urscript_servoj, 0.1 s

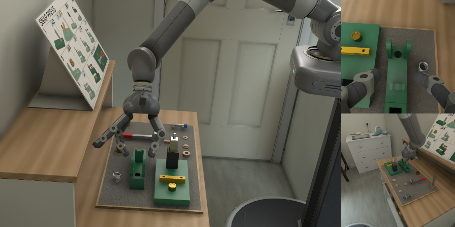R joints -14 60 14 81 25 45 -31, 614 410 858, -11 57 -82, 98 18 0, 54, tips 0 -39 176, 30 122 159, 0 38 178, -30 125 157. Torso joints 812. Camera 389 1464 1546, 11 -88 -46, -98 -17 7
servoj([-0.2440, 1.0544, 0.2501, 1.4098, 0.4354, 0.7935, -0.5356])
rq_move(165)
set_thumb([0.000, -0.039, 0.176])
set_index([0.030, 0.122, 0.159])
set_middle([0.000, 0.038, 0.178])
set_ring([-0.030, 0.125, 0.157])
set_torso([0.812])

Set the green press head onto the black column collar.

servoj([-0.2397, 1.1071, 0.2582, 1.3876, 0.4454, 0.7636, -0.5504])
set_index([0.030, 0.125, 0.156])
set_middle([0.000, 0.037, 0.178])
